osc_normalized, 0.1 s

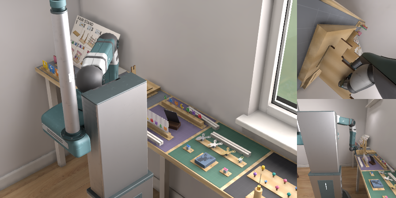R 413 -465 924, 6 -99 -11, 100 6 -5, 1, tips 16 37 124, 21 54 125, 4 53 126. Base. Camera -1258 880 2245, 63 -56 -54, -67 -74 -1

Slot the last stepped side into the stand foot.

[0.004, -0.001, -0.009, 0.000, 0.000, 0.000, 1.00, 0.000, 0.000, 0.000, 0.000, 0.000, 0.000, 0.000, 0.000, 0.000, 0.000, 0.000, 0.000]
